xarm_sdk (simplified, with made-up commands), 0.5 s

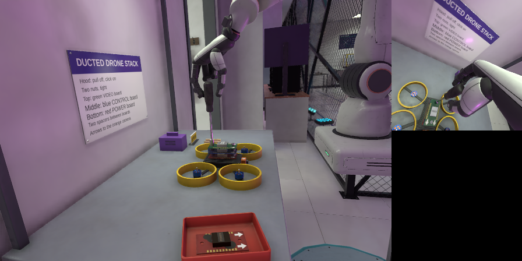R 569 71 1142, -1 0 -100, 96 -27 -1, 47, tips 21 32 177, 34 100 178, 9 101 178, -14 58 92, -30 56 85. Base. Camera 383 887 1215, 28 -93 -25, -96 -27 -8
arm.set_servo_cartesian([568.9, 70.6, 1142.4, -179.5, 0.3, 74.2])
arm.set_gripper_position(293)
arm.move_thumb(21.3, 32.4, 176.8)
arm.move_index(34.0, 100.4, 178.2)
arm.move_middle(8.6, 100.9, 177.5)
arm.move_ring(-14.2, 57.6, 92.3)
arm.move_little(-30.2, 55.6, 84.8)
base.move(0.0, 0.0, 0.0)

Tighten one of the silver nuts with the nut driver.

arm.set_servo_cartesian([569.8, 68.4, 1144.4, -180.3, -0.1, 99.8])
arm.set_gripper_position(292)
arm.move_thumb(21.3, 32.2, 176.8)
arm.move_index(34.0, 100.5, 178.1)
arm.move_middle(8.6, 100.8, 177.6)
arm.move_ring(-14.2, 57.2, 93.8)
arm.move_little(-29.8, 55.7, 84.8)
base.move(0.1, -0.2, 0.0)
